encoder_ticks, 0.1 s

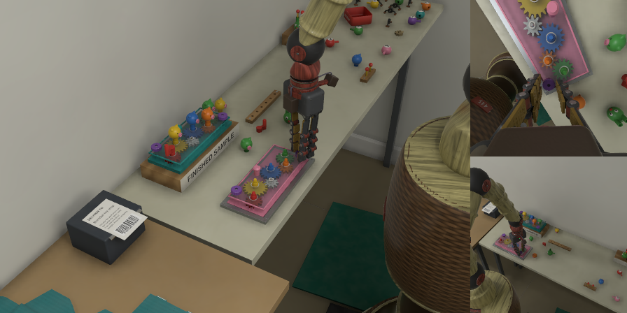R joints 10 2 40 114 3 23 -64, 430 -45 58, -1 0 -100, 77 -64 0, 28. Torso joints 208. Base. Camera 247 1080 931, 23 -75 -62, -96 -28 -2
2167,2073,2506,3351,2086,2307,1321,28,208,0,0,2048

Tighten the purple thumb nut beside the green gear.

2168,2075,2506,3347,2086,2313,1002,28,208,0,0,2048
